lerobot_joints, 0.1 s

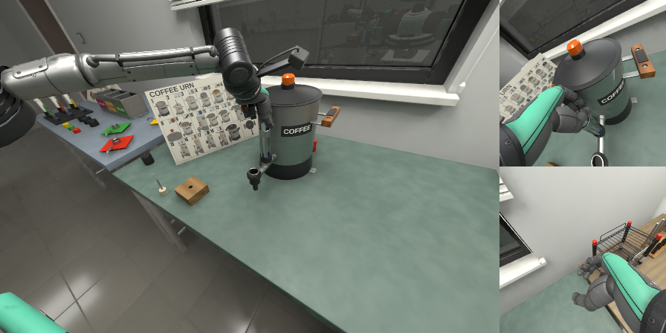R joints 152 66 -105 93 -104 83 -76, 625 -377 1134, 53 35 -77, 43 -90 -11, 35, tips 15 22 125, 24 71 126, 7 72 125, -10 40 66, -21 39 60. L joints 137 46 -112 103 75 -66 77, 629 154 947, 8 -12 -99, -97 -23 -5, 0, tips 29 -55 116, 23 -60 124, 4 -58 124, -10 -42 56, -22 -42 51. Torso joints 134. Base. Head 20 24. Camera 211 31 1177, 71 31 -63, 33 -94 -10
{"right_j1.pos": 151.6, "right_j2.pos": 65.8, "right_j3.pos": -105.0, "right_j4.pos": 93.3, "right_j5.pos": -104.2, "right_j6.pos": 82.7, "right_j7.pos": -76.0, "right_grip.pos": 36, "right_thumb_x.pos": 14.7, "right_thumb_y.pos": 21.7, "right_thumb_z.pos": 124.7, "right_index_x.pos": 24.0, "right_index_y.pos": 71.2, "right_index_z.pos": 125.5, "right_middle_x.pos": 6.6, "right_middle_y.pos": 71.6, "right_middle_z.pos": 125.2, "right_ring_x.pos": -9.7, "right_ring_y.pos": 40.1, "right_ring_z.pos": 66.0, "right_little_x.pos": -21.1, "right_little_y.pos": 38.8, "right_little_z.pos": 59.5, "left_j1.pos": 136.7, "left_j2.pos": 46.0, "left_j3.pos": -111.5, "left_j4.pos": 103.1, "left_j5.pos": 74.6, "left_j6.pos": -66.2, "left_j7.pos": 77.0, "left_grip.pos": 0, "left_thumb_x.pos": 28.6, "left_thumb_y.pos": -55.5, "left_thumb_z.pos": 116.4, "left_index_x.pos": 23.3, "left_index_y.pos": -60.1, "left_index_z.pos": 123.8, "left_middle_x.pos": 3.9, "left_middle_y.pos": -58.0, "left_middle_z.pos": 124.1, "left_ring_x.pos": -9.9, "left_ring_y.pos": -42.4, "left_ring_z.pos": 55.8, "left_little_x.pos": -21.7, "left_little_y.pos": -41.5, "left_little_z.pos": 51.3, "t1.pos": 134.1, "forward.pos": 0.0, "left.pos": 0.0, "turn_left.pos": 0.0, "pan.pos": 20.0, "tilt.pos": 24.3}

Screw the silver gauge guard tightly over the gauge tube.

{"right_j1.pos": 151.8, "right_j2.pos": 66.0, "right_j3.pos": -105.0, "right_j4.pos": 93.5, "right_j5.pos": -104.2, "right_j6.pos": 82.8, "right_j7.pos": -76.0, "right_grip.pos": 36, "right_thumb_x.pos": 14.8, "right_thumb_y.pos": 21.8, "right_thumb_z.pos": 124.7, "right_index_x.pos": 24.0, "right_index_y.pos": 71.4, "right_index_z.pos": 125.6, "right_middle_x.pos": 6.5, "right_middle_y.pos": 71.6, "right_middle_z.pos": 125.1, "right_ring_x.pos": -10.2, "right_ring_y.pos": 40.6, "right_ring_z.pos": 65.6, "right_little_x.pos": -20.9, "right_little_y.pos": 38.8, "right_little_z.pos": 59.6, "left_j1.pos": 136.9, "left_j2.pos": 42.6, "left_j3.pos": -111.6, "left_j4.pos": 101.5, "left_j5.pos": 74.7, "left_j6.pos": -72.5, "left_j7.pos": 85.6, "left_grip.pos": 0, "left_thumb_x.pos": 21.6, "left_thumb_y.pos": -74.5, "left_thumb_z.pos": 104.4, "left_index_x.pos": 20.7, "left_index_y.pos": -42.8, "left_index_z.pos": 116.6, "left_middle_x.pos": 5.0, "left_middle_y.pos": -39.6, "left_middle_z.pos": 114.0, "left_ring_x.pos": -10.0, "left_ring_y.pos": -42.6, "left_ring_z.pos": 55.7, "left_little_x.pos": -21.4, "left_little_y.pos": -41.5, "left_little_z.pos": 51.2, "t1.pos": 134.1, "forward.pos": -0.1, "left.pos": 0.1, "turn_left.pos": 0.0, "pan.pos": 20.0, "tilt.pos": 24.3}
